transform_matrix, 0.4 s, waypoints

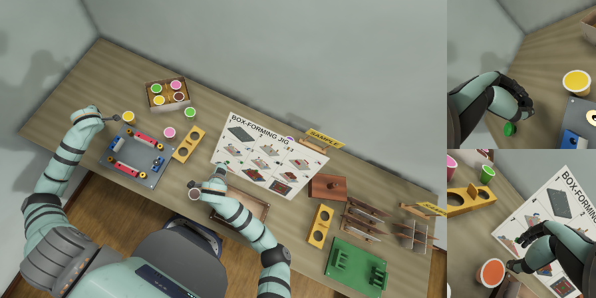R 425 65 115, -1 0 -100, 99 12 -1, 36, tips 12 15 105, 18 64 105, 4 64 105. L 360 567 122, 0 0 -100, -42 -91 0, 19, tips 13 -23 104, 18 -54 105, 3 -55 105. Base. Camera 244 39 964, 31 7 -95, 51 -85 11
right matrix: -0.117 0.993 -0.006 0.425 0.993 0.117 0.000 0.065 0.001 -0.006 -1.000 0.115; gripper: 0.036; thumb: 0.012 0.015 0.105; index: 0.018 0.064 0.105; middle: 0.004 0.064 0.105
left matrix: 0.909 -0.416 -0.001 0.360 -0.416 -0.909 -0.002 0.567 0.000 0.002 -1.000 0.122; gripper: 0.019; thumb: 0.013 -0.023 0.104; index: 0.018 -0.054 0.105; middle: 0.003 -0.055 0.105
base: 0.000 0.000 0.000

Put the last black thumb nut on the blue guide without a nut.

right matrix: -0.117 0.993 -0.005 0.424 0.993 0.117 -0.002 0.066 -0.001 -0.005 -1.000 0.115; thumb: 0.012 0.015 0.104
left matrix: 0.910 -0.415 -0.001 0.360 -0.415 -0.910 -0.004 0.567 0.001 0.004 -1.000 0.121; gripper: 0.004; thumb: 0.014 -0.039 0.100; index: 0.018 -0.044 0.102; middle: 0.003 -0.050 0.103
base: 0.018 -0.029 0.082
